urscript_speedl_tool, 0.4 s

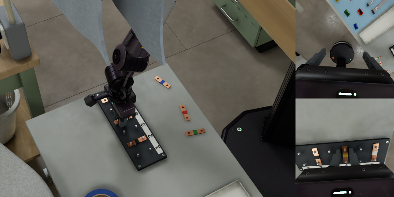R -44 1254 798, 0 100 -1, -48 0 88, 24. L 453 970 499, 0 100 0, -96 0 28, 110. Camera 1278, 3 82 57, 100 -3 0

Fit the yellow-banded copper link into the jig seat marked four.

speedl(in_tool([-0.015, 0.000, -0.103, 0.00, 0.00, 0.00]), a=5) # right
rq_move(198) # right
speedl(in_tool([0.000, 0.002, 0.000, 0.00, 0.00, 0.00]), a=5) # left
rq_move(0) # left
